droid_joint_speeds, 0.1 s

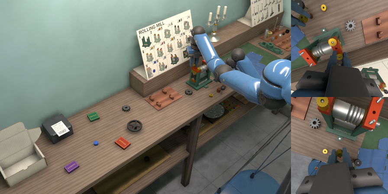R joints -16 17 117 0 -111 -14, 547 -80 99, 39 11 -91, 48 -87 10, 21. L joints -21 62 47 0 -110 168, 688 -13 152, 0 0 -100, 53 85 0, 19. Torso joints 627. Base. Camera -271 1177 1224, 57 -48 -67, -64 -77 1

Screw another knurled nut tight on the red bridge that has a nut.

[0.00, 0.00, 0.00, 0.00, 0.00, 0.00, 1.00, 0.00, -0.01, 0.02, -0.01, 0.00, -1.93, 0.86, 0.000, 0.000, 0.000, 0.00]
